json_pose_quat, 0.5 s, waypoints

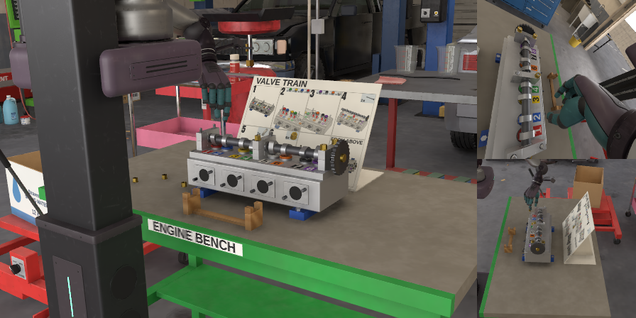R 391 62 216, 0 0 -100, -53 -85 0, 23, tips 15 21 124, 15 73 126, 7 44 75, -10 40 66, -22 40 59. Base. Camera -735 -825 499, 77 57 -27, 59 -81 -3
{"arm": {"position": [0.391, 0.062, 0.216], "rotation": [0.002, 0.962, -0.273, 0.000], "gripper": 0.023, "thumb": [0.015, 0.021, 0.124], "index": [0.015, 0.073, 0.126], "middle": [0.007, 0.044, 0.075], "ring": [-0.010, 0.040, 0.066], "little": [-0.022, 0.040, 0.059]}, "base": [0.000, 0.000, 0.000]}

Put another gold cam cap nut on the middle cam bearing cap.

{"arm": {"position": [0.367, 0.209, 0.195], "rotation": [0.003, 0.966, 0.259, 0.000], "gripper": 0.022, "index": [0.015, 0.073, 0.125]}, "base": [0.000, 0.000, -0.001]}
